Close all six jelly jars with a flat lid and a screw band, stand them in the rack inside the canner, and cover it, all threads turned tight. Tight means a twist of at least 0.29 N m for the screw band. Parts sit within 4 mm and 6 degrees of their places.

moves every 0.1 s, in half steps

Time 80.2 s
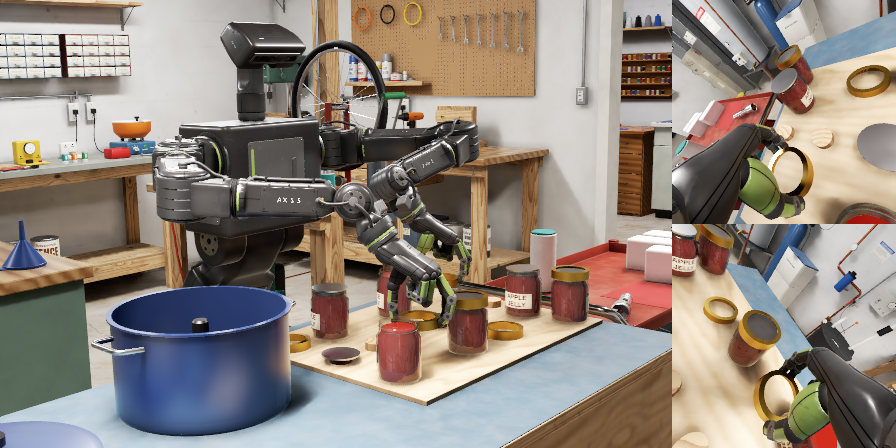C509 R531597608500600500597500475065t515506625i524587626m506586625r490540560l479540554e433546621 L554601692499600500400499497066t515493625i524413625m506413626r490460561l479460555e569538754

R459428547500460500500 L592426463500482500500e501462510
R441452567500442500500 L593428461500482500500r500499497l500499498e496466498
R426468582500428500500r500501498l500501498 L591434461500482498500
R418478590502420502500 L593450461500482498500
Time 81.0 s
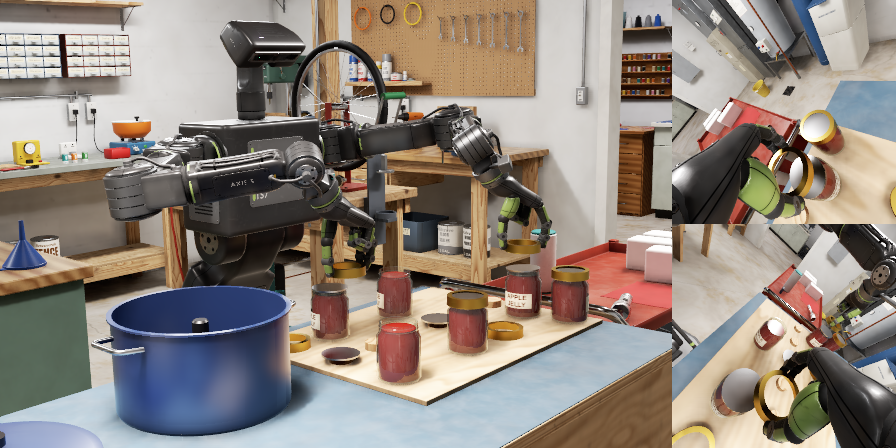C509 R501584641501600500570500572065t515506625i524587626m506586625r490542556l478542551e412545620 L592582677499600500404499473066t515493625i524413625m506413626r490458557l478459551e566530748

R456490551500454502500e500500500 L518500495
R474496532502474502500e502502500
R489498517502488502500 L500500502
R496498506
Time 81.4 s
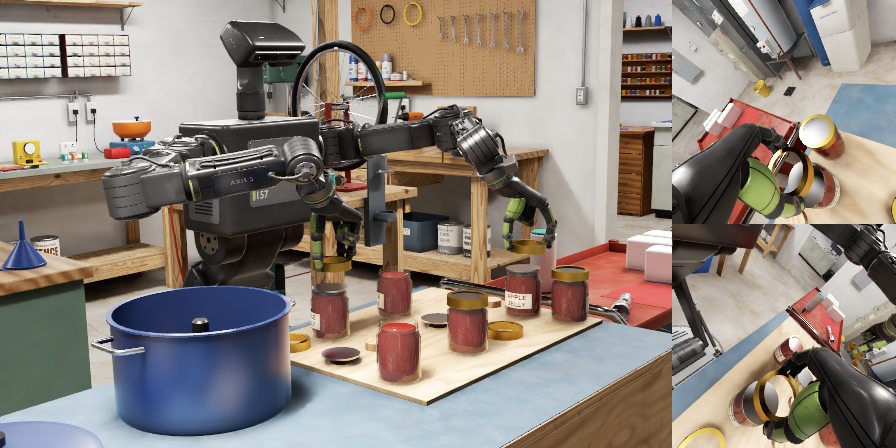C509 R496583647500600500555500583065t515506625i524587626m506586625r489542556l478542551e411544620 L593582676499600500404499473066t515493625i524413625m506413626r490458556l478458551e566530747

hold
hold
hold
R496504504 L494502502
R494510504 L490508501
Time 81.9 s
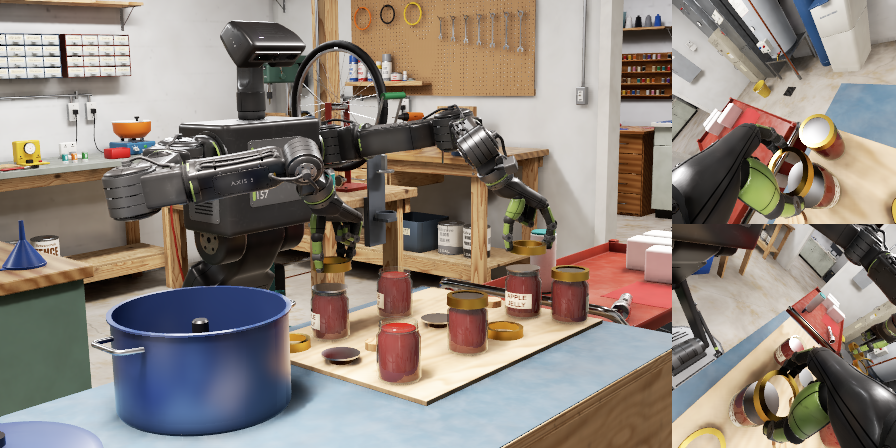C509 R496583647500600500556500583065t515506625i524587626m506586625r489542556l478542551e411545620 L593583676499600500404499473066t515493625i524413625m506413626r490458556l478458551e566531747

R494518502 L488516499500498498500
R494526502 L490522497
R494530502498502500500 L492528499
R496530502 L494530500
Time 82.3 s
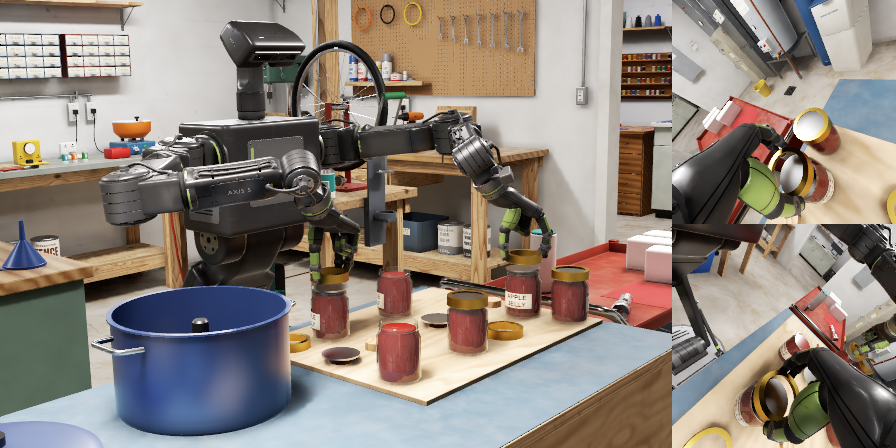C509 R494589647500600500556500583065t515506625i524587626m506586625r489542556l478542551e410547620 L591588675500600500404500472066t515493625i524413625m506413626r490458556l478458551e566533745

R498524502 L496524502e498506494
R498518502 L498518502
R498510502 L498510502
R500504502500502498500 L500504504500502500500
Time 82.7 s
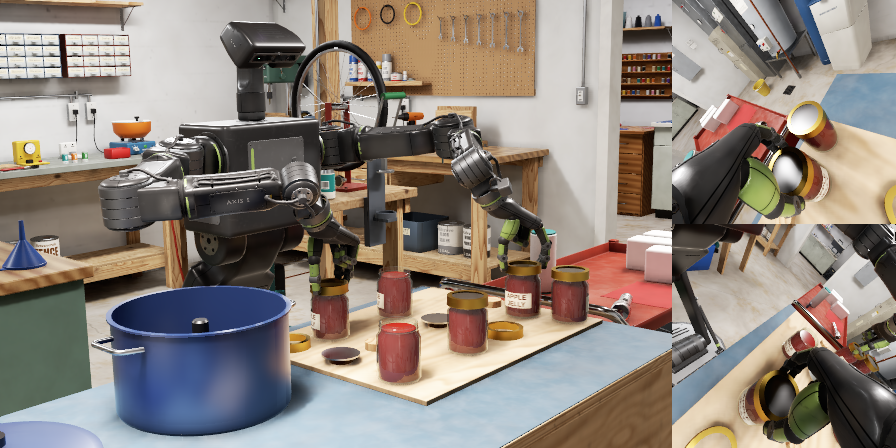C509 R494594647500600500556500583065t515506625i524587626m506587625r489542556l478542551e409549620 L591593675500600500404500472066t515493625i524413625m506413626r490458556l478458551e565535745

R500500502500512500500 L498502504500512500500
R498500502500526500500 L498502504500526500500
R498502502500548500500e468490504 L498502504500548502500
R498502502500568500500 L498502506500568502500
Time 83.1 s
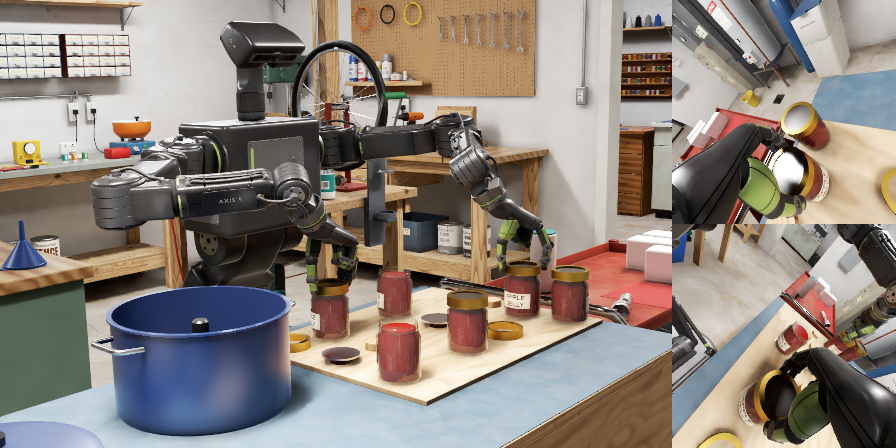C509 R494594647500600500572500569065t514506624i524587626m506587625r489542556l478542551e404548621 L591593675500600500400500492066t517493625i524413625m506413626r490458556l478458551e567534750

R498502504498578500500 L498502506500578500500
R498502504500580500500 L498502506500582500500e519504571
R500502502500580498500 L500502506498582502500
R500502504500582500500 L500502504498582502500t498490499m500504499r500499500
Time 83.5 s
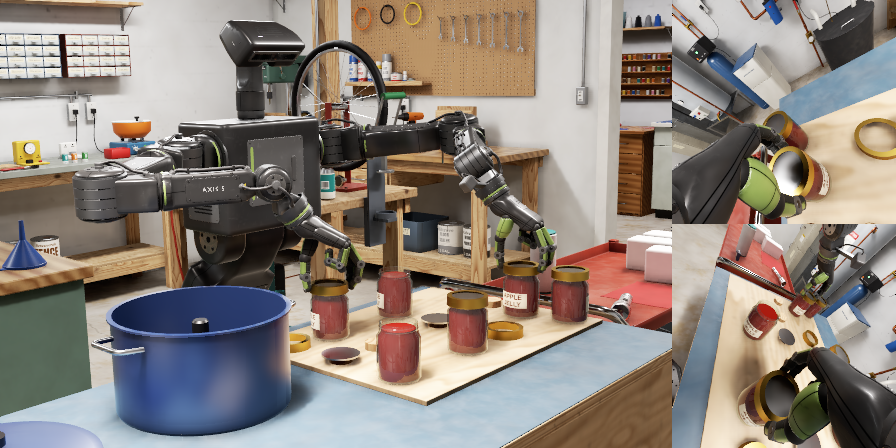C509 R494594647500600500599500517065t514506624i524587626m506587625r489542556l478542551e397545622 L590593676500600500413500550066t517493625i524413625m506413625r490458556l478458551e572535765

R498502504500582500500t503510500 L500502504500582500500e506500552
R500500504500580498500 L500502504500580500500
R500500504500576498500 L500502504498576502500
R500500504500574500500 L500502504498574502500e501514516
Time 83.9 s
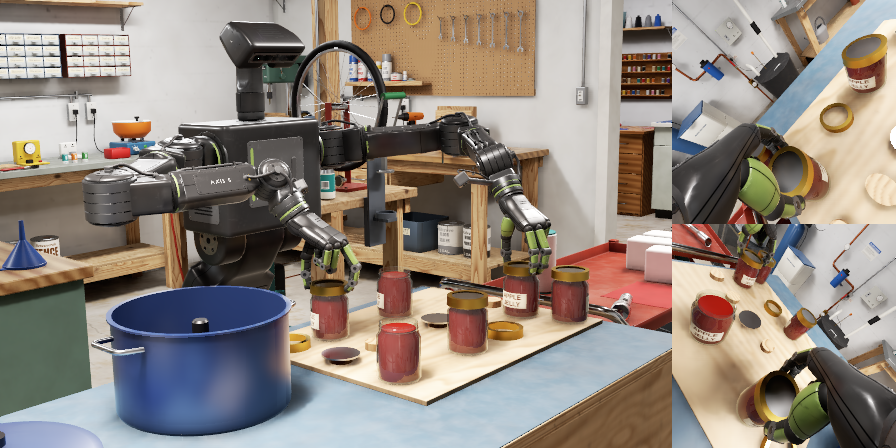C509 R494594647500600500591500459065t514506624i524587626m506587625r489542556l478542551e403547621 L590593676500600500456499590065t516493624i524413625m506413625r490457556l478458551e573536773

R500500504500574500500 L500500506498572500500
R502500504500574500500 L500500504500572500500
R502500504498574500500 L502500504500574500500
R502500504498582500500e599492505 L502500502500584500500e492572450
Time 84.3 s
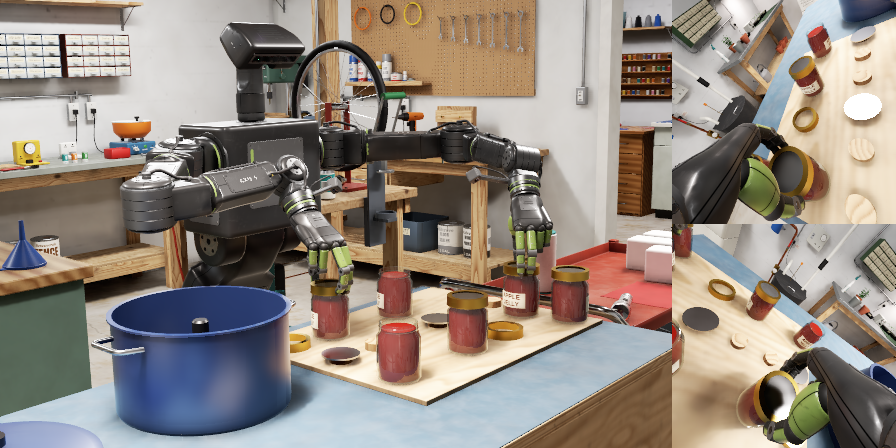C509 R494594648500600500555500417065t514506624i524586626m506586625r489542556l478542551e421551620 L591593676500600500510500599066t516493624i524412625m506412625r490457556l478458551e573542771

R500502502500590500500e601458509 L502500502500590500500
R500500502500584500500e591446513 L500502504500584502500e479528409
R500500500498574500500 L500500502500572500500
R498500500498554500500t504511500i499495500m500497500 L498500500500552500500
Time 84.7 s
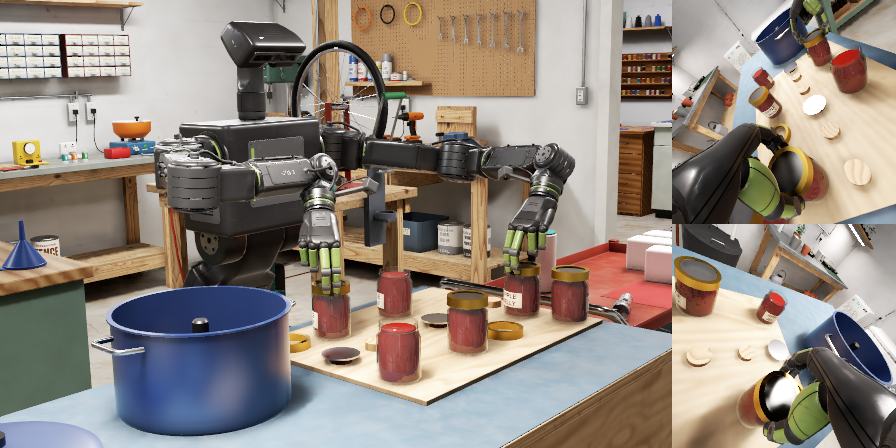C509 R494595648500600500497500400065t514505624i524586626m506586625r489542556l478542551e439542623 L591594676499600500566501575065t515493624i524412625m506412625r490457556l478458551e569550754

R498500500498532500500e531466510 L498498500500532498500
R498500498500516500500 L498498502500516498500
hold
R498500500
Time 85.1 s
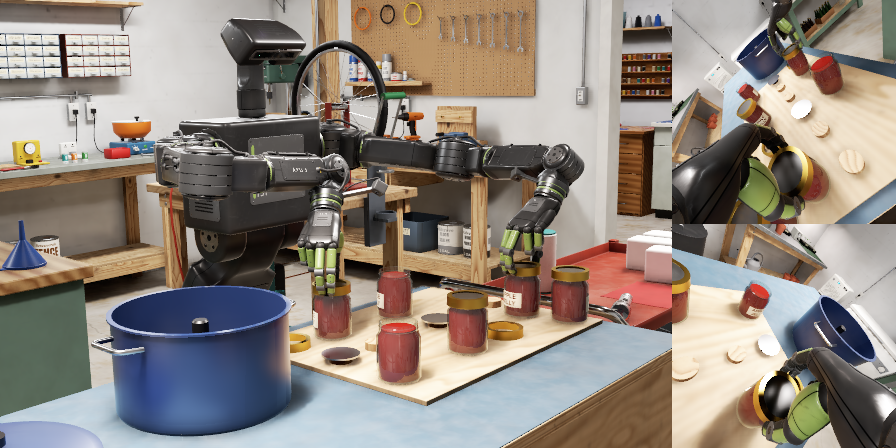C509 R494595648501600500483500402065t516505624i523586626m506586625r489542556l478542551e442538624 L591594676499600500576501565066t515493624i524412625m506412625r490457556l478458551e566548748

Rt501512500
Rt500510500i500496500 Lt499492500i499505500
Rt500504500i500498500m500499500e502488502 Lt500497500i500502500m500502500
Rt500499500i500501500m500501500 Lt500501500i500499500m500499500
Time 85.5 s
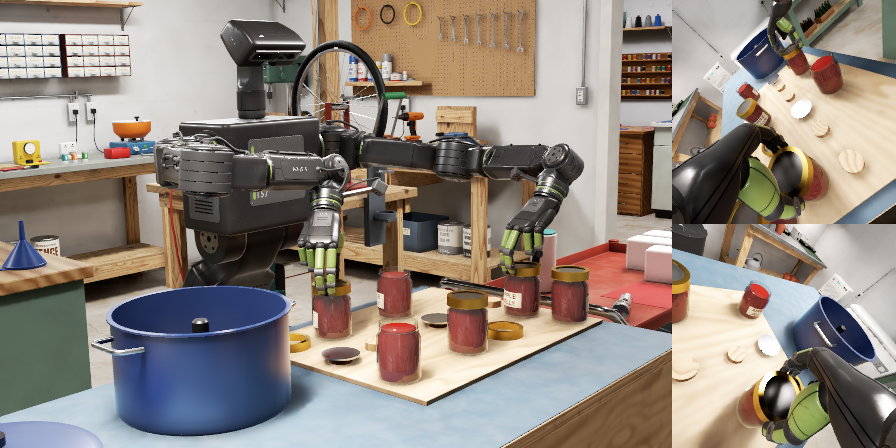C509 R494595648501600500482500402066t516504624i523586625m506586625r489542556l478542551e442537624 L591594676500600500576500565066t515494624i524412625m506412625r490457556l478458551e567548748

R498498500498490502500t501497500i500503500m500503500e496478498 L498498500500492500500t500503500i500497500m500497500
R498498500500476502500t501495500i500505500m500505500e488462499 L498498500500482500500t500505500i500495500m500495500
R498498500500456500500t500491500i500510500m500510500r500500503l501498502 L496498502500468500500t500511500i500491500m500491500r500502503l501502502
R496498502500436500500t499493500i500508500r500499504l501498503 L496498504500454500500t500508500i500494500m500493500r500503504l500501503
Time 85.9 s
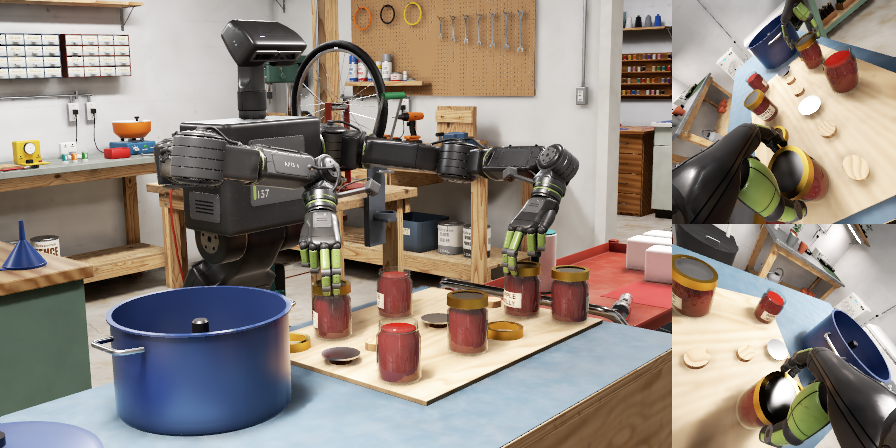C509 R495595648500600500508500400081t516497624i523594626m506593625r490542557l478541552e439531623 L591594676500600500563500578082t515502624i524405625m506405625r490458558l478459552e569550754

R496498502500418500500t499497500r501497504l501498506e423488484 L496496502500440498500m500496500r500502507l501502506
R496498500500404500500t499501500r500499505 L496498502500428498500l500501503
R498496500498398500500r500500504e387498490 L496496500500424500500t500499500r500500504l501502504
R498498500500396500500r500500504l500500502 L496498500500424502500l501501503
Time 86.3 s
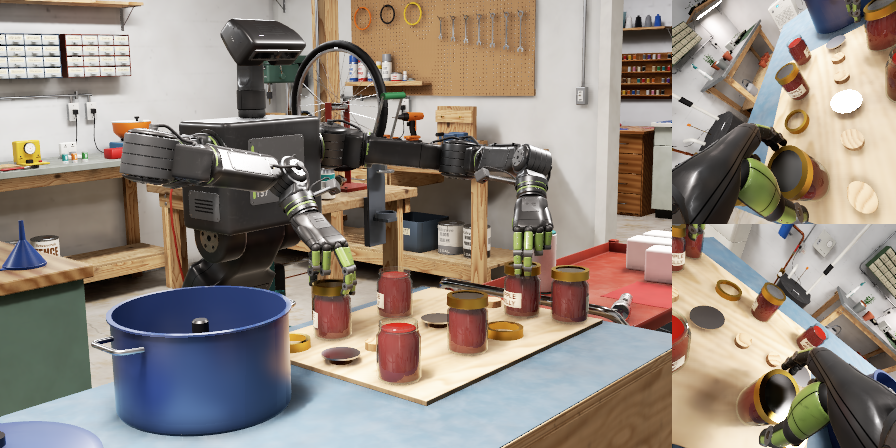C509 R494595648499600500573500431085t515497624i523597626m506596625r490541563l479539557e419530620 L591594676500600501514499599085t515504624i524404625m506403625r490460564l478461557e572550769

R498498500500402500500r500500502l500500502 L498498500500428500500r500500502
R498498500500410500500r500500502e423502510 L498498500500434500500r500500502l500500502e503478518
R498498500500418500500r500500502 L498498500498440500500
R500498500502426500500 L500498502498444500500
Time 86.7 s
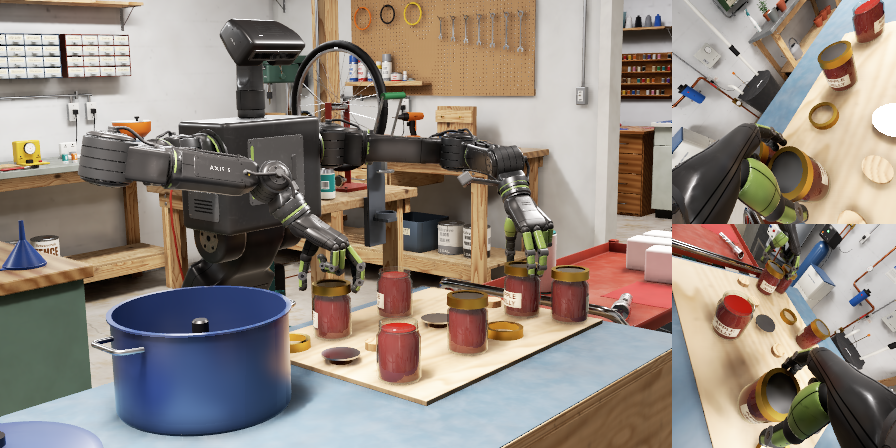C509 R494595648499600499600501491084t515497624i523597626m506596625r490540566l478539559e401530622 L591594676500600500466500594085t515503624i524404625m506403625r490460566l478461559e573546775

R502498500502438498500 L498498502500454500500
R502496498500456498500 L498496500500468500500
R498498500500474500500e502494500 L500498500500482500500
R498498502 L498498502500492500500
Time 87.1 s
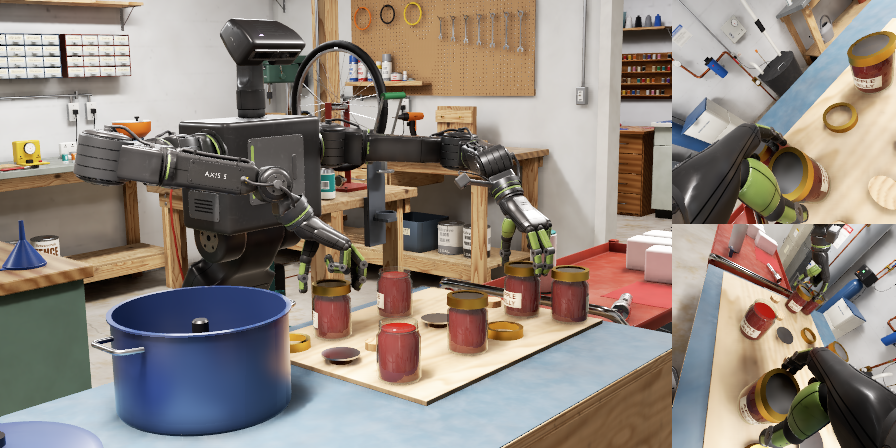C509 R494595648500600500598500520084t515497624i523597626m506596625r490540566l478539559e399530622 L591594676500600500447500585085t515503624i524404625m506403625r490460566l478461559e573545774

hold
hold
hold
Rt500510500i500491500m500490500 Lt500489500i500509500m500510500
Rt500512500i500489500m500487500 Lt500487500i500512500m500512500
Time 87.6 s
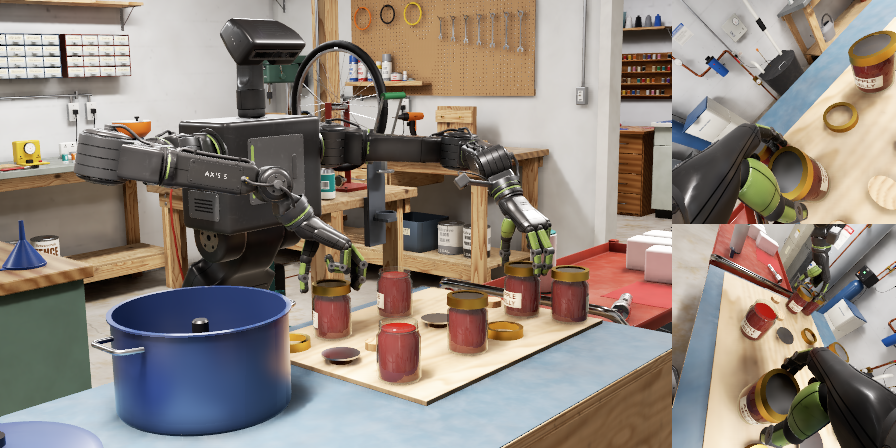C509 R494595648500600500598500520075t515501625i523592626m506592625r490540566l478539559e400530622 L591594676500600500447500585075t515498624i524408626m506408625r490460566l478461559e573545774

R498500502500512500500t500512500i500489500m500488500 L498500502500508502500t500487500i500512500m500512500
R498502502500526500500t500504500i500502500m500501500 L498500502500520502500t500497500i500501500m500501500
R496502502500546500500i501500500m500499500 L498500502500536500500t500493500i499501500m500501500r500500498l501499498
R496500502500566500500t501507500i500498500m500497500r500500498l500500499 L498500502500548500500t500490500i499502500m500503500r500500497
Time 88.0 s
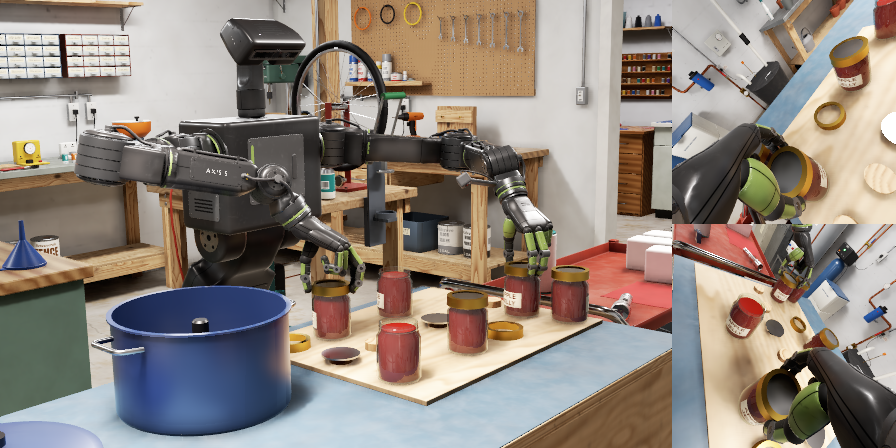C509 R494595648499600500600501494068t515507624i524590626m506590625r490540566l478539559e400530622 L591594676500600500465500594067t516493624i524412625m506412625r490460565l479461558e573546775

R500498502500578498500t501510500i500494500m500493500r500500497l501500497 L500500502500556500500l501500497
R502498502500584498500 L500500500500562500500t499489500i500506500m500507499r500500497l501500497
R502498502500592498500t501510500i499495500m500493499r500500497 L500500500500568500500r500500497
R500498502500600500500r500500497l501501498 L500500502498574500500t498489500l500500498
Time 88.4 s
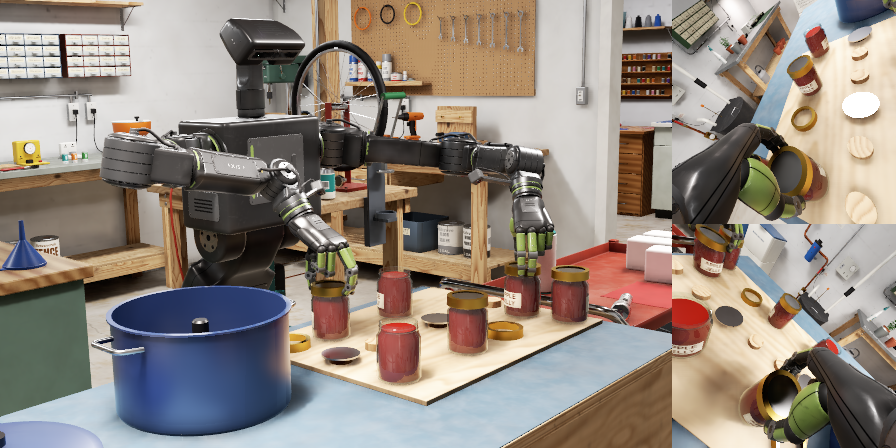C509 R494595648500600500575500434065t514507624i524588626m506588625r490540563l479539556e411531620 L591594676499600501512499599065t516493624i524413625m506413625r490460561l479460555e572549771

R500498502500604500500l501500498e620496501 L498498502498576500500r500500497l500500498
R500498502500606500500r500500497l500500498 L498498502498576498500
R500498504498596500500t502511500r500500497l500500498e608488518 L498498500498570498500m501505500r500499497l500499498
R498498504498582500500e588464526 L498498500500560500500
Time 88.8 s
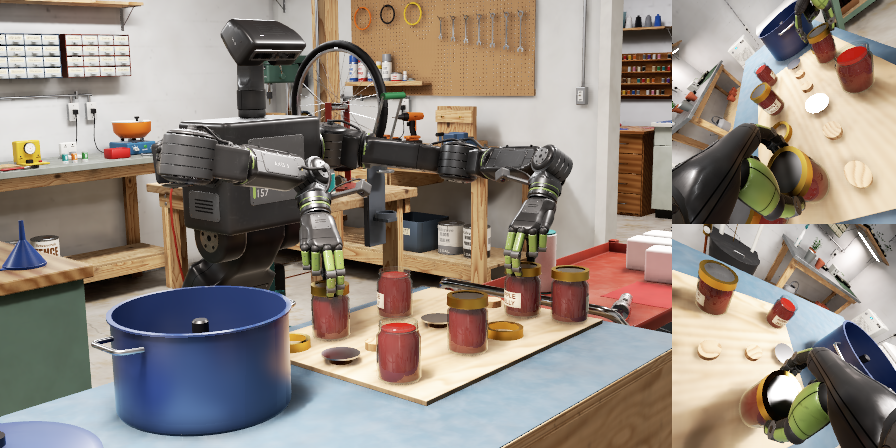C509 R495596648501600500510500401065t514507624i523587625m506588625r490540559l479540554e435531622 L591595676500600500561500579065t516493624i524413625m506413625r490459558l479460553e570550758

R498498502500564500500r500501497l500501498e564460525 L498498500500548500500
R498498500500542502500e540464519 L498498500500532498500r500499498l500499498
R496498500500522502500e521472512 L498498502500516498500
Rt502510500r499501499l500501499
